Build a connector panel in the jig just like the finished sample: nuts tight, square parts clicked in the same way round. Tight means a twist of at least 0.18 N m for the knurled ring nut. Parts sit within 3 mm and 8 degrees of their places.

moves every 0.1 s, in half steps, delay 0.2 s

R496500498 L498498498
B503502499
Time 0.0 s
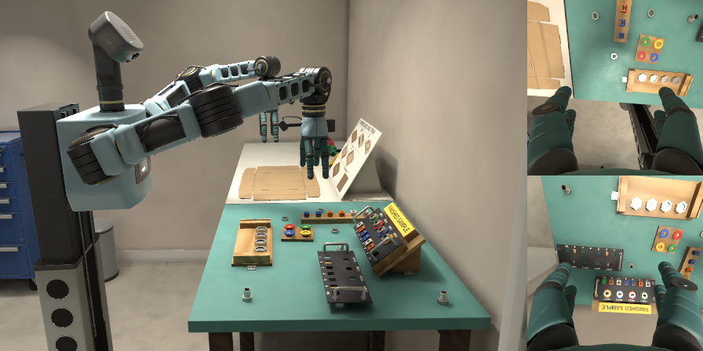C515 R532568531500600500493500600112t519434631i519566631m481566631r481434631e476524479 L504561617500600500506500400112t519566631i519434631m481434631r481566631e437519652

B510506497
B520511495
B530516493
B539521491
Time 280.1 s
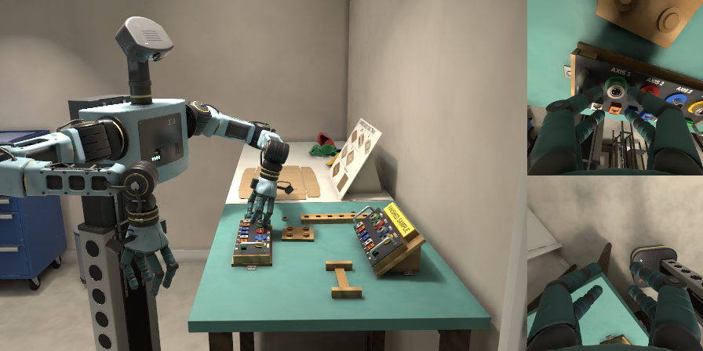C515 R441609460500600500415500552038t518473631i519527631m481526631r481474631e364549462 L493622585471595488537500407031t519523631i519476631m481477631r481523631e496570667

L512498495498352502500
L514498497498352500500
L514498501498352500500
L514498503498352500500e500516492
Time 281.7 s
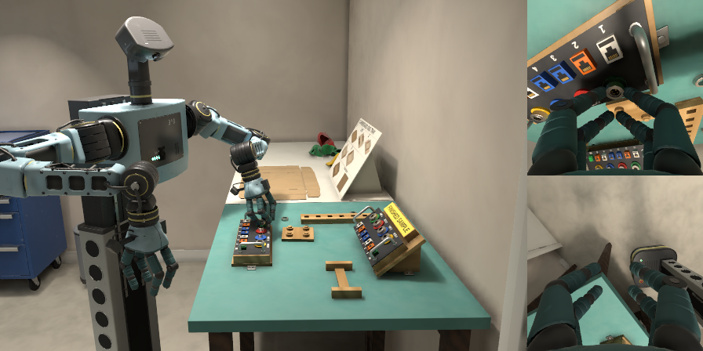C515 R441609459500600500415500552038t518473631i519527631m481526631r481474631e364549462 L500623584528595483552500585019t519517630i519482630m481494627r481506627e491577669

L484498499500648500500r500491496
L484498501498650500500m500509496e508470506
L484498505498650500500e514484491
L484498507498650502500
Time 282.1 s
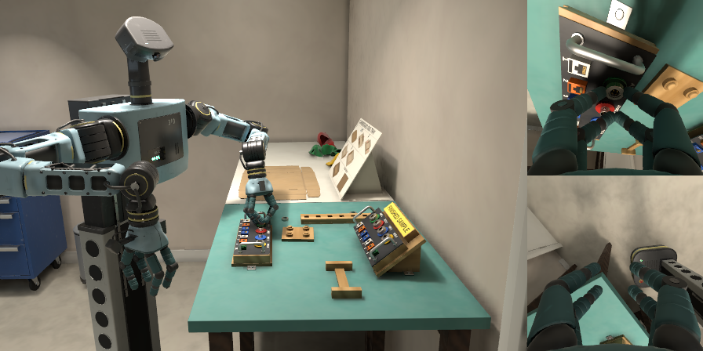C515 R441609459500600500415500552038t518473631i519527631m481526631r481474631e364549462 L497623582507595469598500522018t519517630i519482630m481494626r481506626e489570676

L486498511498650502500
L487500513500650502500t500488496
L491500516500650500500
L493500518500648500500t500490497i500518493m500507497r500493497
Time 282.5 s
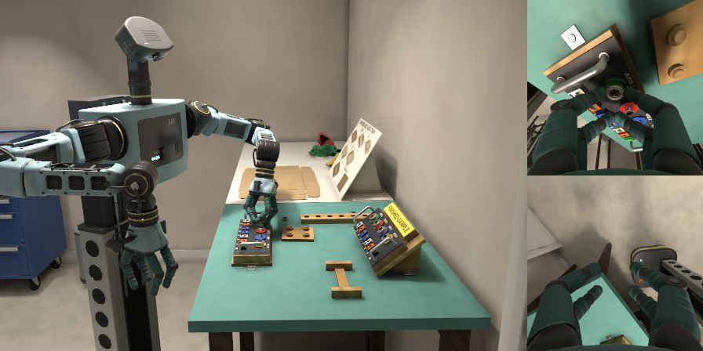C515 R441609459500600500415500552038t518473631i519527631m481526631r481474631e364549462 L494623583482595474581500442018t519517630i519482631m481494627r481506627e492569673

L495498518500640500500t500495499i500507498m500503499r500497499
L497498516500626502500t500500499i500499500m500499500r500501500
L499500512500590502500t500502499i500497500m500497500r500503500
L500500508500550500500t500503499i500495500m500496500r500504500
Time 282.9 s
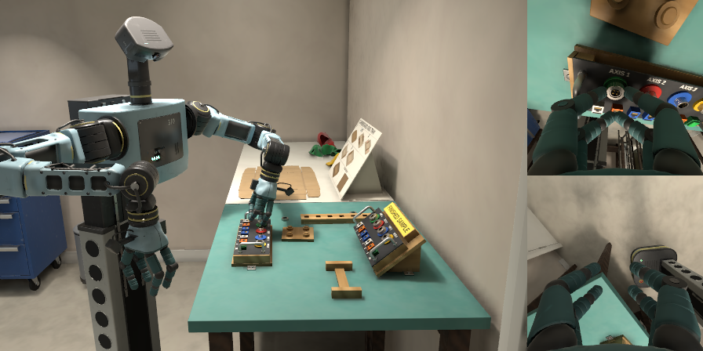C515 R441609459500600500415500552038t518473631i519527631m481526631r481474631e364549462 L492623585468595496512500401019t519518630i519483631m481494627r481506627e497571663

hold
Li500498500
L498498502500502500500
L500498502
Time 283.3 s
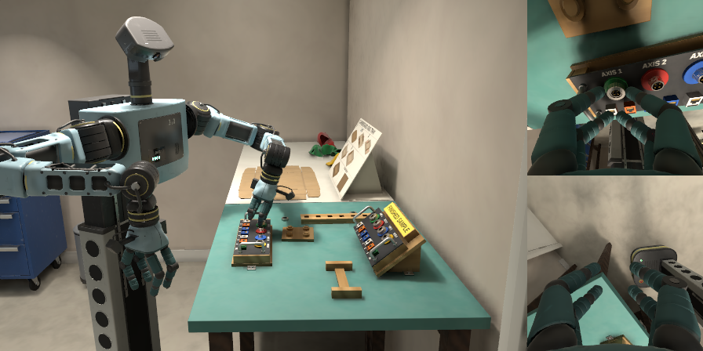C515 R441609459500600500415500552038t518473631i519527631m481526631r481474631e364549462 L493623587469595509473500404027t519521630i519478631m481490627r481510627e500572658

hold
hold
L498496498500464500500t500500501m500495501r500505501
L498494494500428500500m500491503r500509503
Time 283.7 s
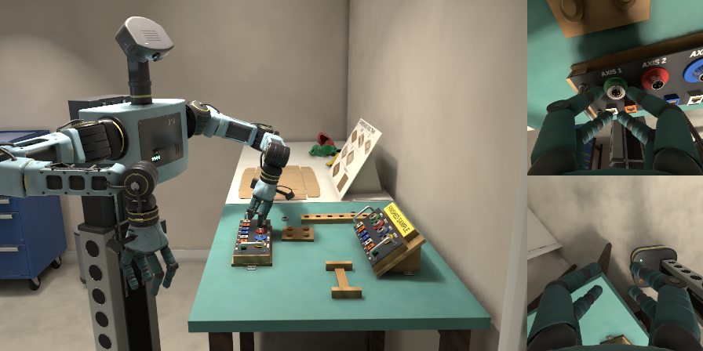C515 R441609459500600500415500552038t518473631i519527631m481526631r481474631e364549462 L493622587469595509472500404028t519522630i519478631m481490627r481510627e500572658

L498494490498392500500t500501501m500490503r500510503
L500496490498370500500i500499500m500492503r500508503
L504498490498358500500
L506498490500354500500m500497501r500503501
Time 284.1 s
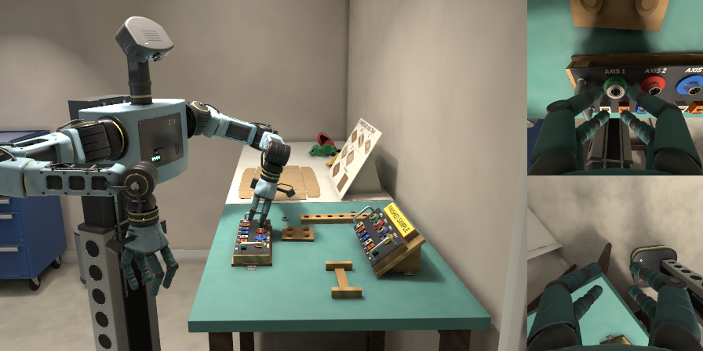C515 R441609459500600500415500552038t518473631i519527631m481526631r481474631e364549462 L493622586468595499503500400028t519522630i519478631m481483629r481517629e498571662

L508498490498352502500e470478553
L510500490498352502500r500502500
L514498495498352502500m500499500
L514498499498352500500
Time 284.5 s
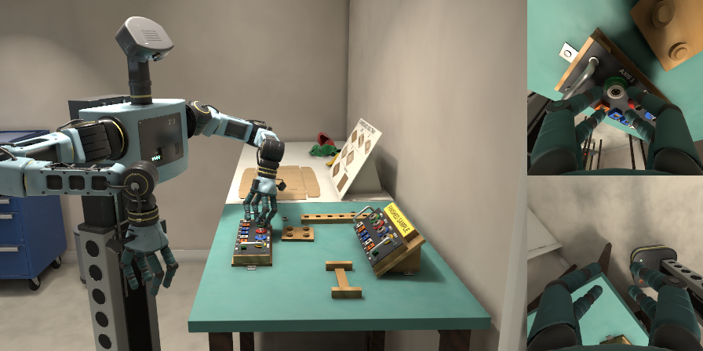C515 R441609460500600500415500552038t518473631i519527631m481526631r481474631e364549462 L494622583479595476574500433029t519522631i519477631m481478631r481522631e493569672

L514498503498352500500
L514500505498352500500
L512502506496350500500
L512504508496352500500t499496500i500505500m500505500r500495500
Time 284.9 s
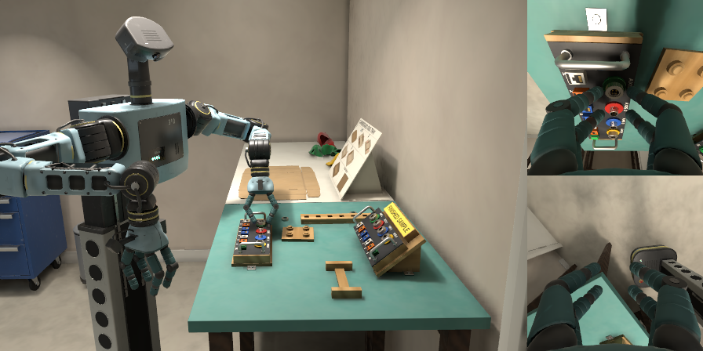C515 R441609460500600500415500552038t518473631i519527631m481526631r481474631e364549462 L497622583504595469599499510030t519522631i519477631m481477631r481523631e490568676

L510504510498362498500e514552447
L508502510498378498500t500496500m500505500e512550442
L504500508500416498500i500501500m500501500e508540456
L500500506500460500500t500497499i500507498m500506498r500494498e503520478
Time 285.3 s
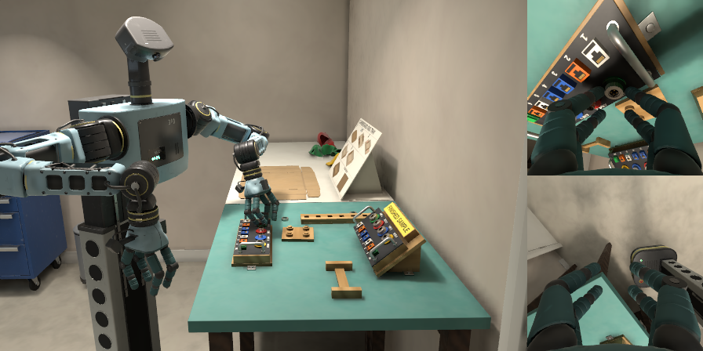C515 R441609460500600500415500552038t518473631i519527631m481526631r481474631e364549462 L500622584526595480560500580024t518520631i519479631m481480631r481520631e490575671

L498500500500518500500t500492497i500515495m500514495r500486495
L496500496500566500500t500486495i500523491m500521491r500479491
L492500494500606500500t500487495r500484492
L488498494500628500500t500485495i500523491m500512495r500489495
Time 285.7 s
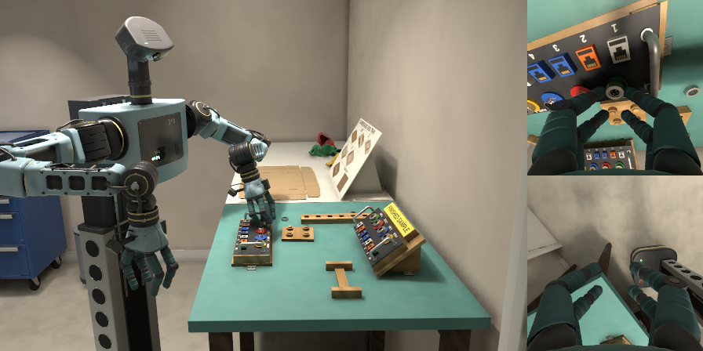C515 R441609459500600500415500552038t518473631i519527631m481526631r481474631e364549462 L500623585531594489533500595021t519518630i519481631m481486630r481514629e491579666

L486498493500642500500t500486495i500522491m500509496r500491496
L484498495500648500500t500487495i500521491m500508496r500492497
L484498499498650500500t500488496i500520492m500507497r500493497
L484498501498650500500t500489497i500519493m500505498r500494498
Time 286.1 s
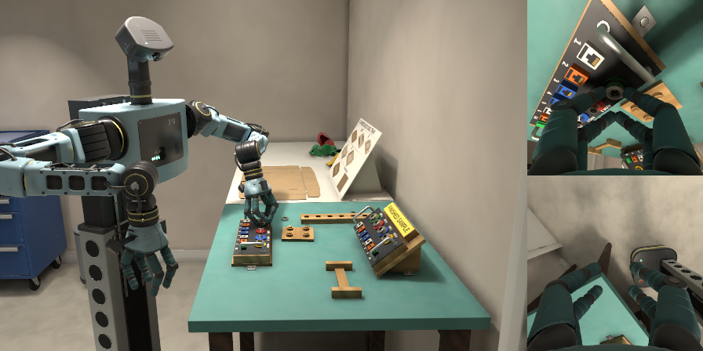C515 R441609459500600500415500552038t518473631i519527631m481526631r481474631e364549462 L499623583518595474583500556019t519517630i519482631m481495627r481506627e490572674

L484498505498648500500t500490497i500517493m500504498r500496498
L484500509498648500500t500491497i500516494m500503499r500497499
L486500511500650502500t500492497i500514495m500502499r500498499
L487500513500650502500t500493498i500513496m500501500r500499500e534510447
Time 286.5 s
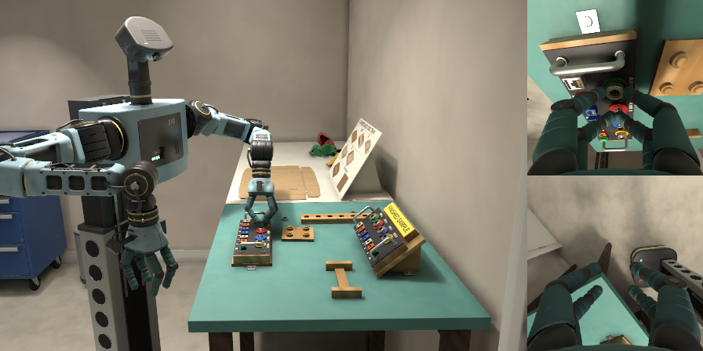C515 R441609459500600500415500552038t518473631i519527631m481526631r481474631e364549462 L496623582493595469597500476019t519517631i519482631m481494627r481506627e490569675

L491500516500650502500t500495498i500509497m500497501r500503501e537510439
L493498518500648502500t500496499i500507498m500499501r500501501e535510437
L495498518500638500500t500498500i500502500m500500499r500500499e530508441
L497498516500620500500t500501500i500499500m500500499r500500499e526504447
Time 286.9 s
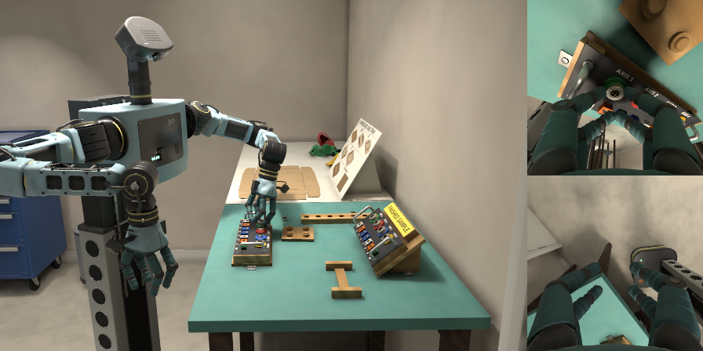C515 R441609459500600500415500552038t518473631i519527631m481526631r481474631e364549462 L493623584472595485547500412020t519518631i519482631m481493628r481508628e495570668

L499500512500582500500t500502500i500496500m500498500r500502500
L500500508500544500500t500504499i500494499m500495500r500505500
Li500495500
Li500498500m500497500r500503500
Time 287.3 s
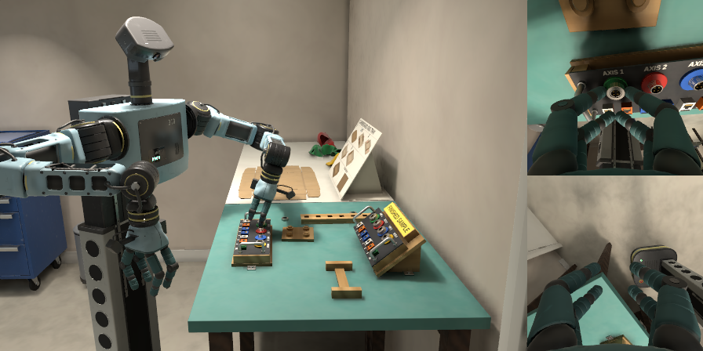C515 R441609459500600500415500552038t518473631i519527631m481526631r481474631e364549462 L493623587468595506480500402023t519520631i519481631m481492627r481508627e499571659

Lt500500501m500494501r500506501
Lt500500501m500492503r500508503
L498498500500482500500m500491503r500508503
L498494496500448500500m500493502r500506502
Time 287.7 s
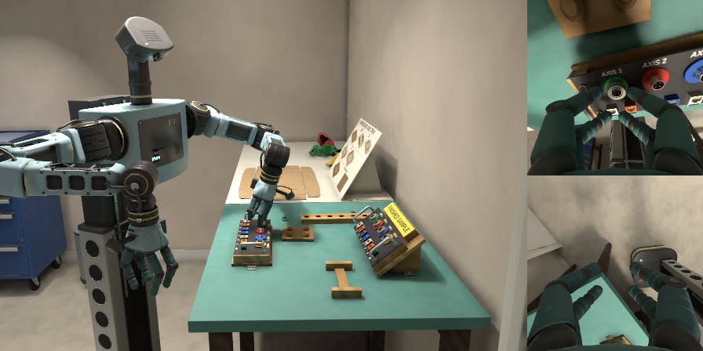C515 R441609460500600500415500552038t518473631i519527631m481526631r481474631e364549462 L493623587469595509472500404030t519523630i519477631m481488628r481513628e500571658

L498492492500410500500m500495501r500504501
L500494490500380500500r500503501
L503496488498364500500
L504498488498356500500
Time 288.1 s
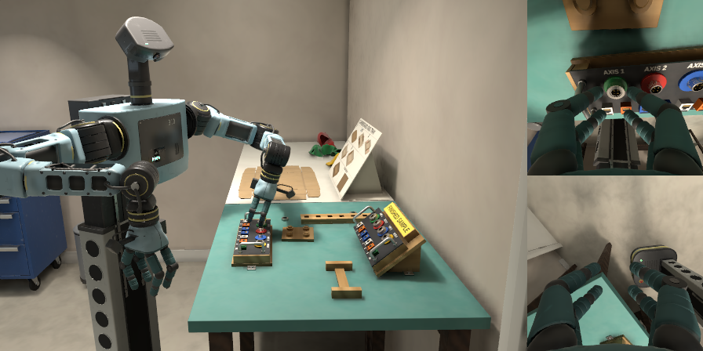C515 R441609459500600500415500552038t518473631i519527631m481526631r481474631e364549462 L493622586468595502495500400030t519523631i519477631m481479630r481521630e499571661

L508500490498354500500
L510500492498352502500
L512498495498352502500
L512498497498352502500
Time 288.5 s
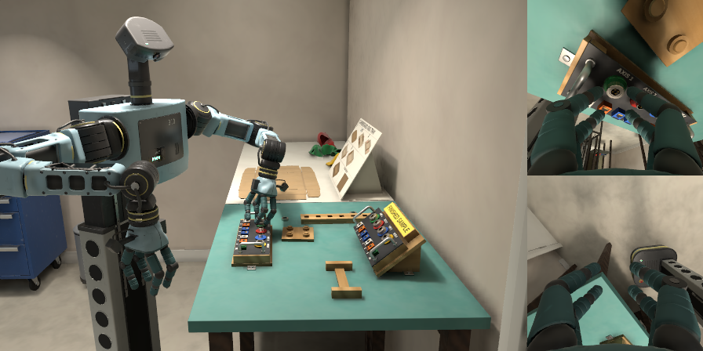C515 R441609460500600500415500552038t518473631i519527631m481526631r481474631e364549462 L494622583477595479567500426030t519523631i519477631m481477631r481523631e494569671

L514498499498352500500
L514498503498352500500
L514500505496352500500e503526480
L512504508496350500500e510538464
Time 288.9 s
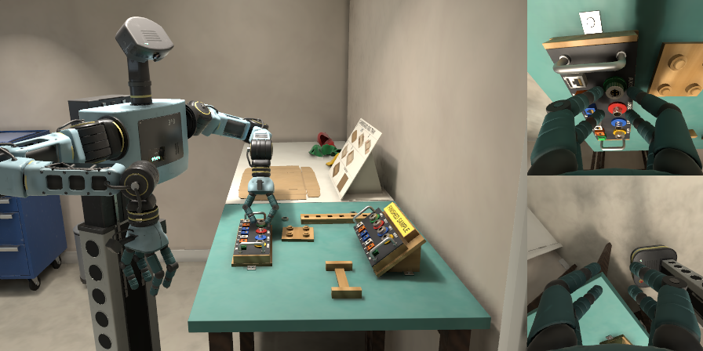C515 R441609460500600500415500552038t518473631i519527631m481526631r481474631e364549462 L497622582500595469600500500030t519523631i519477631m481477631r481523631e490568676

L510504510498356498500t500495500i500505500m500504500r500495500
L507502512498368498500
L506500510498396498500t500495500i500505500m500504500r500495500
L502500508500436500500t500497500i500501500m500504500r500496500
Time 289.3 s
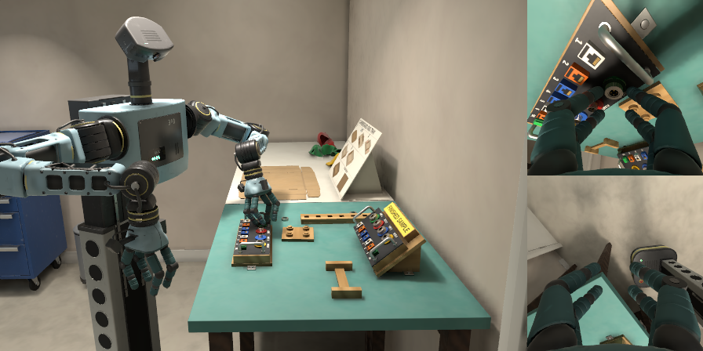C515 R441609460500600500415500552038t518473631i519527631m481526631r481474631e364549462 L499623584524595478568500574028t519522631i519477631m481478631r481522631e491574672

L500500502500488500500t500496499i500506498m500504499r500495498
L498500498500542500500t500491496i500515495m500512496r500487495
L494500494500588500500t500486494i500522491m500518492r500481491
L490500494500620500500t500488495i500520492m500514494r500486494
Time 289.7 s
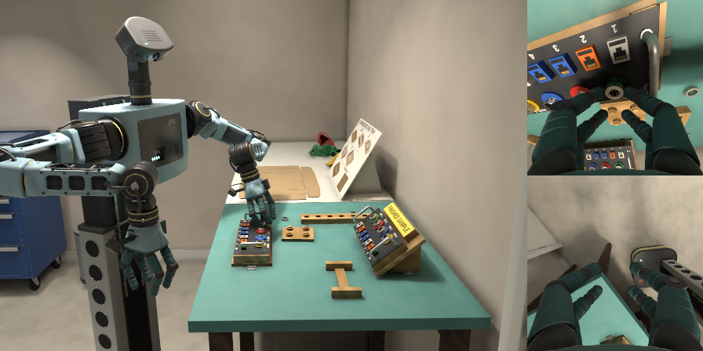C515 R441609459500600500415500552038t518473631i519527631m481526631r481474631e364549462 L500623585531595490530500595022t519518631i519480631m481483631r481516631e492579666

L488498494500636500500t500488495
L484498493500644500500t500489496i500518493m500505498r500496498
L484498497500648500500t500490497i500517494m500504499r500496499
L482498499498650500500m500503499r500497499
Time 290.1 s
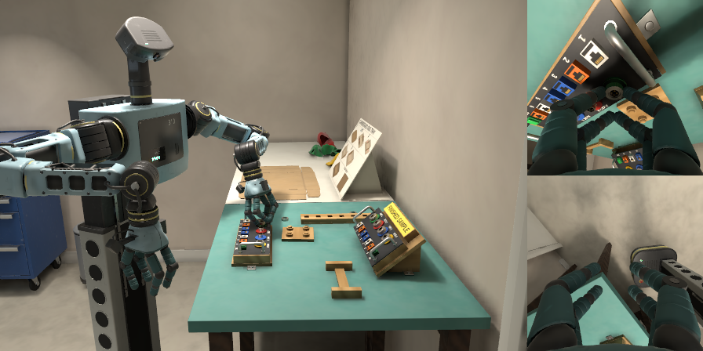C515 R441609459500600500415500552038t518473631i519527631m481526631r481474631e364549462 L499623583521595476577500564019t519516630i519481631m481493627r481505626e490573673

L482498503498650500500i500516494
L484500507498648500500t500492497i500513495m500501500r500499500
L486500511498648502500i500513496m500500501r500500501
L485500513500650502500i500512496r500501500e532506453
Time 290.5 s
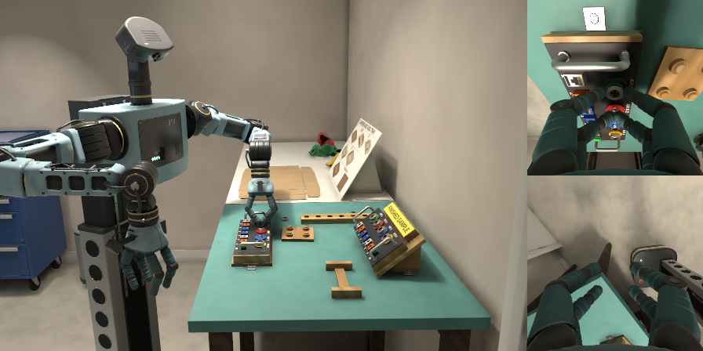C515 R441609459500600500415500552038t518473631i519527631m481526631r481474631e364549462 L496623582496595469599500486019t519517631i519481631m481493627r481506627e490569676

L487500515500650502500t500492498
L491500518500650502500t500493498i500511496m500500499
L493498518500642502500t500496499i500506498m500500499
L497498518500632500500t500499499i500499500m500499500r500499500
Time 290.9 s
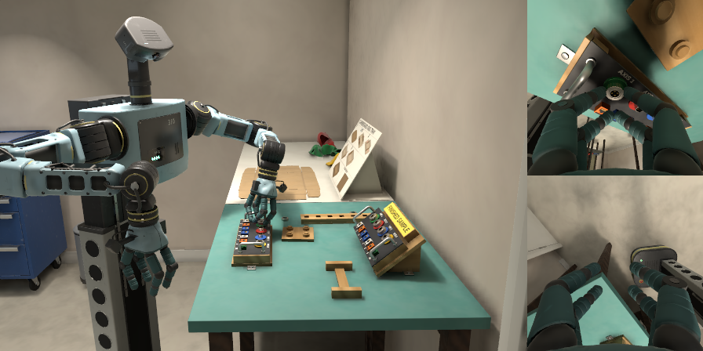C515 R441609459500600500415500552038t518473631i519527631m481526631r481474631e364549462 L493623584474595482556500417019t519517631i519482631m481492628r481507627e494570669

L499500514500602500500t500502500i500497500m500498501r500502501
L500500510500562500500t500503500i500495500m500496501r500504501
Lt500505500i500494500m500491501r500510502
L498498504500510500500t500505500i500497500m500489502r500512502
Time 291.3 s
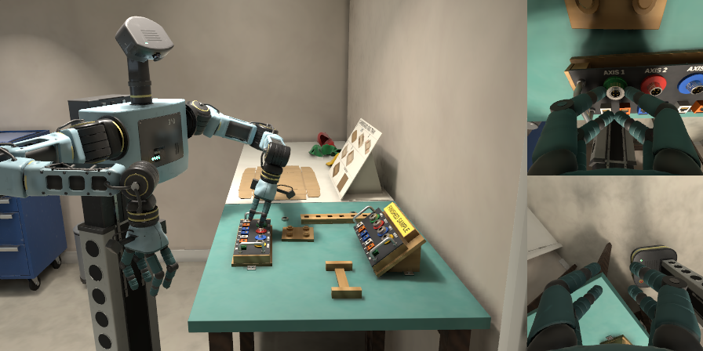C515 R441609459500600500415500552038t518473631i519527631m481526631r481474631e364549462 L493623586468595505485500401022t519519631i519481631m481491628r481507627e499571660

Li500499500m500490502r500511502
Lt499500500r500508502
L500498500500494500500t500498500m500496501
L498496498500464500500t500498500r500503501
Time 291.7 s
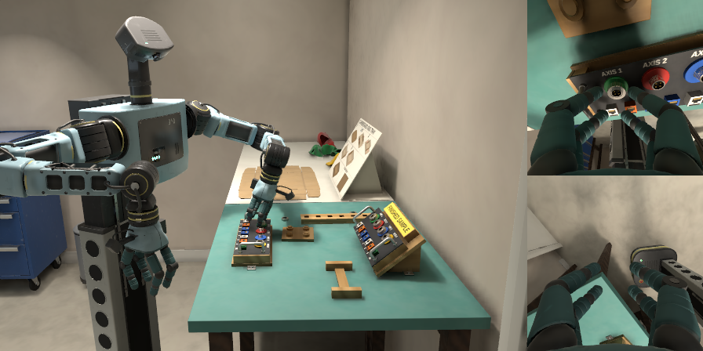C515 R441609460500600500415500552038t518473631i519527631m481526631r481474631e364549462 L492623587469595509472500404032t519525631i519476631m481481630r481518629e500571658

L498494496500430500500
L498494492500394500500
L500496490498372500500
L504498488498358500500
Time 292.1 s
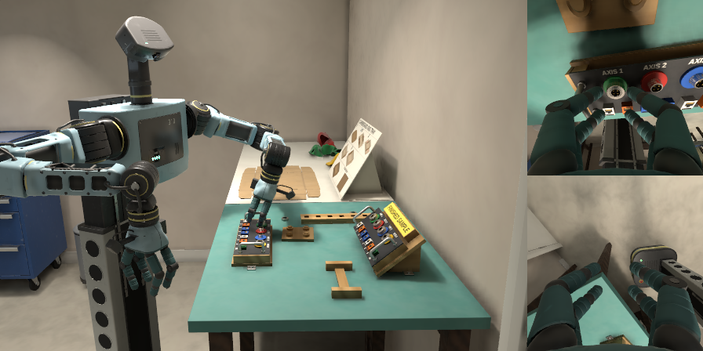C515 R441609459500600500415500552038t518473631i519527631m481526631r481474631e364549462 L492622586468595504488500401030t519523631i519476631m481478631r481522631e499571660

L508498488498354500500
L510498490498352500500m500499500
L512498493498352502500
L512498495498352502500
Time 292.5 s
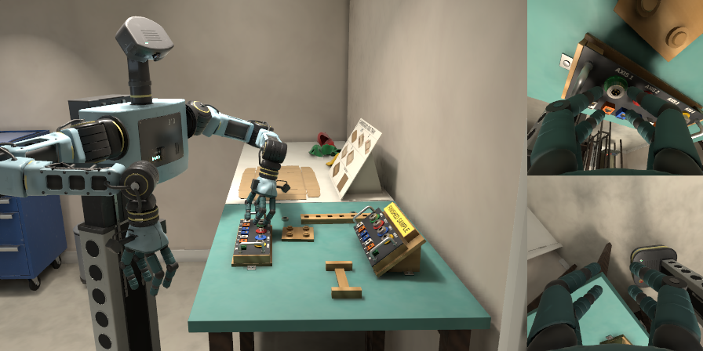C515 R441609460500600500415500552038t518473631i519527631m481526631r481474631e364549462 L493622584475595481559500419030t519523631i519477631m481478631r481523631e494569670

L512498499498352502500
L512498501498352500500
L514500505498352500500e503518486
L514502507498352500500
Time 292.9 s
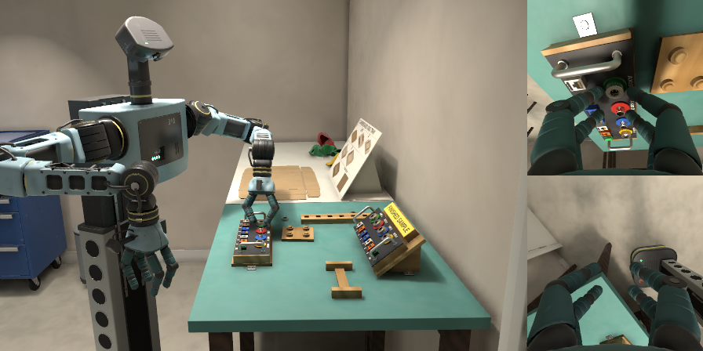C515 R441609460500600500415500552038t518473631i519527631m481526631r481474631e364549462 L496622582497595468599500490030t519523631i519477631m481477631r481523631e490568676

L512504508498352500500t500495500i500505500m500504500r500495500
L510504510498362500500
L505502512498378498500t500495500m500504500
L504500510498416498500t500497500i500499500m500504500r500496500
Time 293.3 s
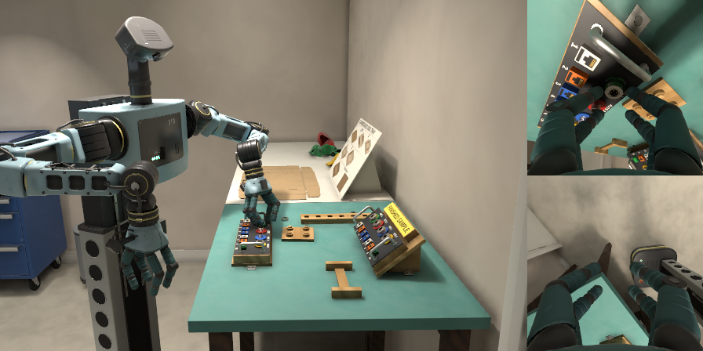C515 R441609460500600500415500552038t518473631i519527631m481526631r481474631e364549462 L499622583521595476575500566029t519522631i519477631m481477631r481522631e490572673

L500500506500460498500i500504499r500497499
L498500500500516500500t500493497i500513496m500511496r500489496
L496500496500566500500t500487495i500521492m500518493r500482492
L492500494500606500500t500486494i500522491m500518492r500482492
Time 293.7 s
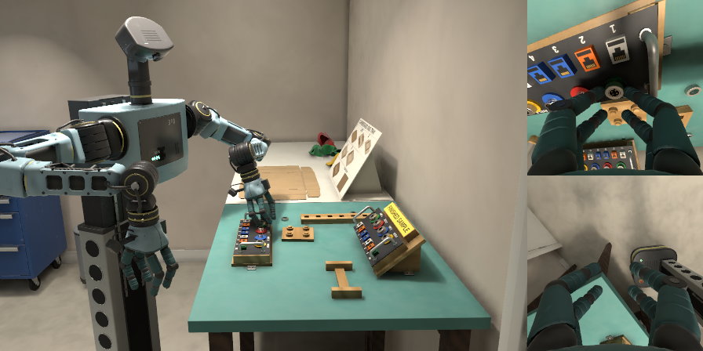C515 R441609459500600500415500552038t518473631i519527631m481526631r481474631e364549462 L500623585531594490530500595023t519518631i519479631m481482631r481517631e491579666

L490498492500630500500t500485494i500522491m500513494r500487494
L486498493500642500500t500487495i500521492m500507497r500493497
L484498495500646500500t500490497i500516494m500503499r500497499
L482498499498648500500t500491498i500515495m500502500r500498500
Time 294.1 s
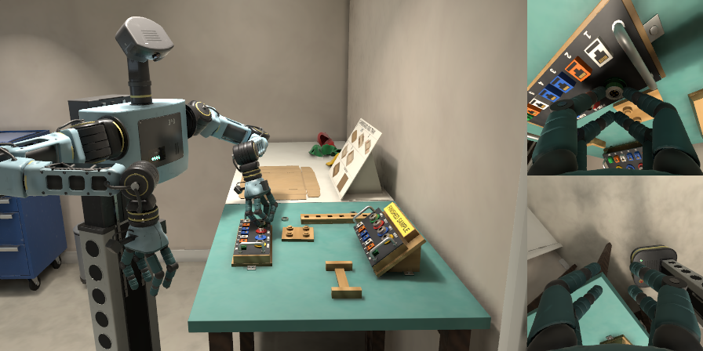C515 R441609459500600500415500552038t518473631i519527631m481526631r481474631e364549462 L499623583523595478570500571019t519516630i519481631m481493627r481505626e490574672

L482498501498648500500
L484500505498650500500t500491497m500502499
L484500509498650502500t500492497i500513496m500501500r500499500
L486500511500650502500t500493498i500510497m500498501r500502501
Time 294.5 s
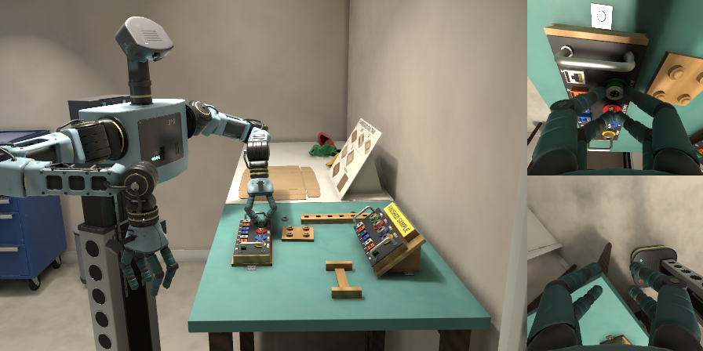C515 R441609459500600500415500552038t518473631i519527631m481526631r481474631e364549462 L496623582499595468600500497019t519517631i519482631m481493628r481506627e490569676

L487500515500650502500t500494498i500509497m500497501r500503501e534508449
L489500518500650502500t500495499i500508498m500497501r500503501
L491500518500648502500t500496499i500506499
L495500518500638500500t500498500i500502500m500501500r500499500
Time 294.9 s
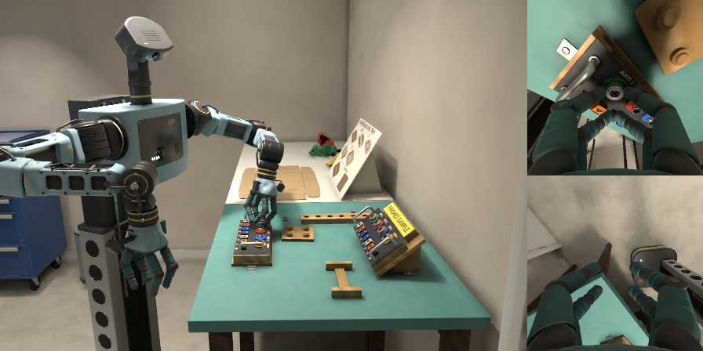C515 R441609459500600500415500552038t518473631i519527631m481526631r481474631e364549462 L494623583476595479564500423020t519517631i519482631m481491628r481507628e494570670

L497500516500620500500t500500499i500498500m500501500r500499500
L499500512500582500500t500502500i500496500m500498500r500502500
Lt500504500i500494500m500495500r500505500
Lt500505500i500494500m500490502r500511502
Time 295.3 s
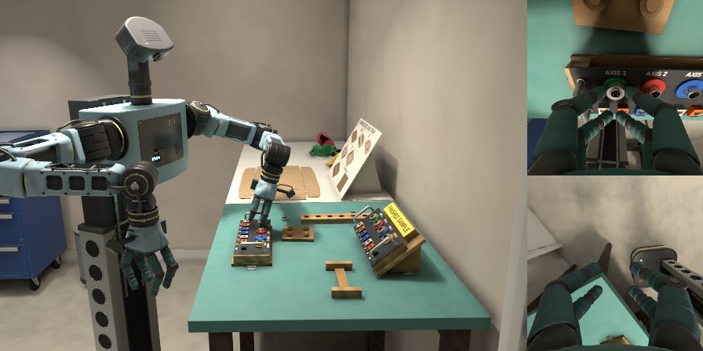C515 R441609459500600500415500552038t518473631i519527631m481526631r481474631e364549462 L493623586468595503491500400022t519519632i519481631m481490629r481508628e499571661

L498498504i500498500m500490502r500511502
Lt500501500m500492502r500510502
Lm500495501
L498498500500482500500t500499500r500504501
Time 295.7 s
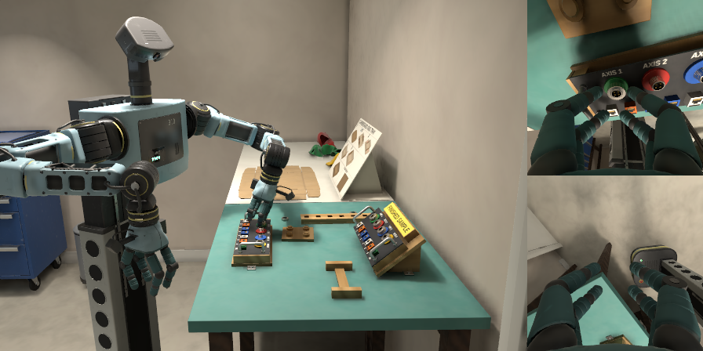C515 R441609460500600500415500552038t518473631i519527631m481526631r481474631e364549462 L493623587469595509473500404032t519524631i519476631m481483630r481516630e500571658

L498494496500448500500
L498494492500410500500
L500494490500382500500m500499500
L503498488498364500500
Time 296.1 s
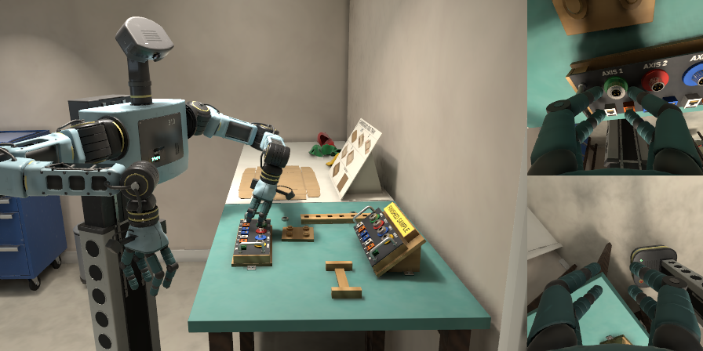C515 R441609459500600500415500552038t518473631i519527631m481526631r481474631e364549462 L492623587468595506482500402031t519524631i519476631m481478631r481522631e499571660

L506498488498356500500
L508498490498352500500
L510498492498352502500
L512498495498352502500
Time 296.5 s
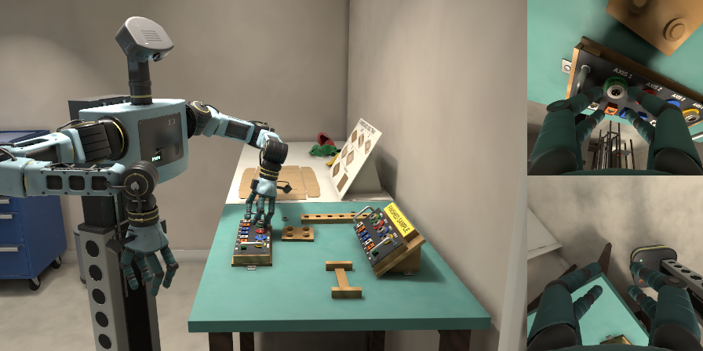C515 R441609460500600500415500552038t518473631i519527631m481526631r481474631e364549462 L493622584473595484550500414031t519524631i519477631m481477631r481523631e495570668

L512498497498352502500
L514498499498352500500
L514498501498352500500e498512496
L512500504498352500500
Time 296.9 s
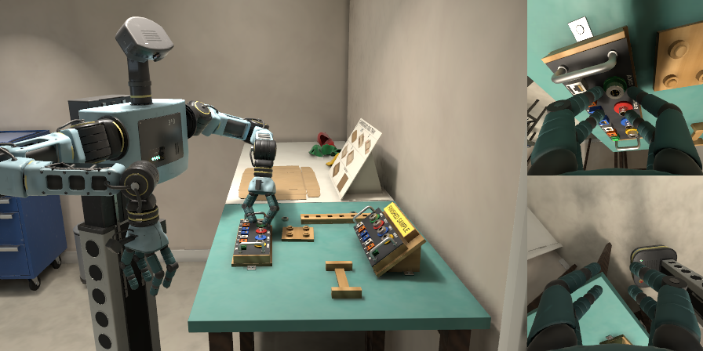C515 R441609460500600500415500552038t518473631i519527631m481526631r481474631e364549462 L496622583494595469598500479031t519523631i519477631m481477631r481523631e490568676

L512504508498350500500
L512506510498356498500t500494500i500506500m500505500r500495500
L509504512498368498500
L506500510498396498500t500494500i500506500r500495500
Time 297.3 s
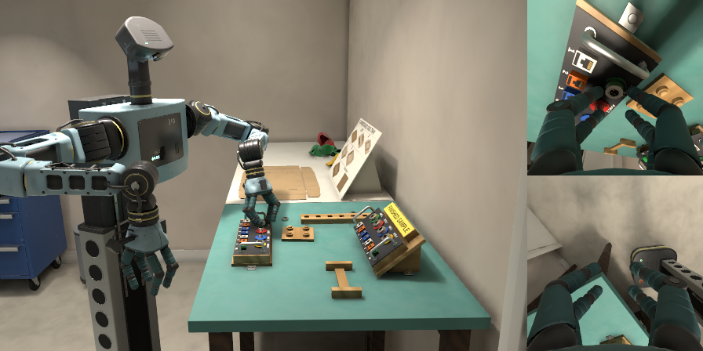C515 R441609460500600500415500552038t518473631i519527631m481526631r481474631e364549462 L499622583519595474581500558031t519523631i519477631m481477631r481523631e490572674

L502500508498436498500t500499500i500502500m500501500r500499500
L500500504500488498500t500494497i500510496m500508497r500492497
L498500498500542500500t500489495i500518492m500516493r500484493
L494500494502588500500t500487494i500521491m500518492r500482492
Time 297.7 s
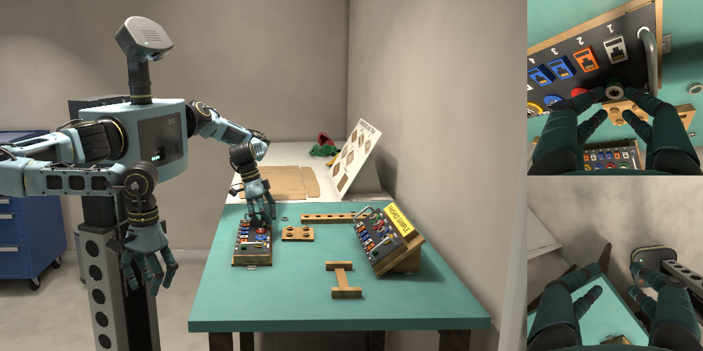C515 R441609459500600500415500552038t518473631i519527631m481526631r481474631e364549462 L500623585531594489532500595022t519518632i519480632m481482631r481518631e491579666

L490500494502620500500t500487495i500521491m500514494r500486494
L488498494500638500500i500521491m500507497
L484498495500646500500r500494497
L484498497498648500500t500489496
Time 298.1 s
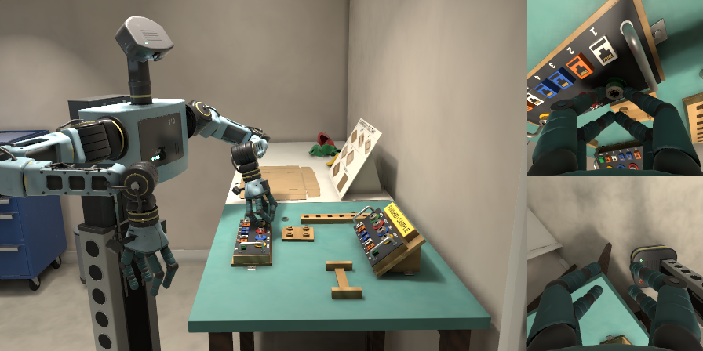C515 R441609459500600500415500552038t518473631i519527631m481526631r481474631e364549462 L500623583525595480563499578019t519517630i519482631m481494626r481506626e490575671

L482498501498648500500
L484498505498650500500i500520492m500505498r500495498
L484498507498650500500
L486500511500650502500e527502465
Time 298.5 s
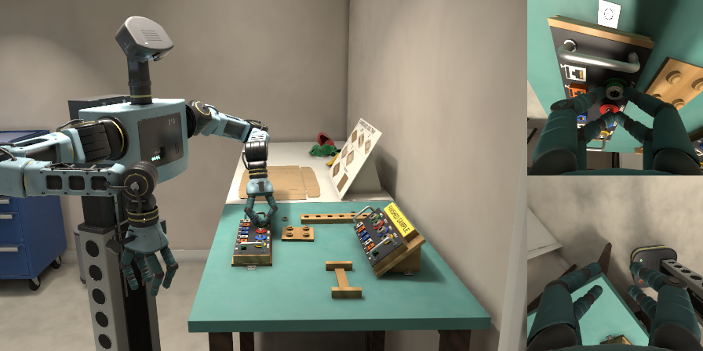C515 R441609459500600500415500552038t518473631i519527631m481526631r481474631e364549462 L497623582503595468600500507019t519517630i519482631m481494626r481506626e489569676

L485500513500650502500
L489500516500650502500t500489496i500518493r500495498
L491498518500650500500
L495498520500644500500t500494498i500509497m500502499r500498499
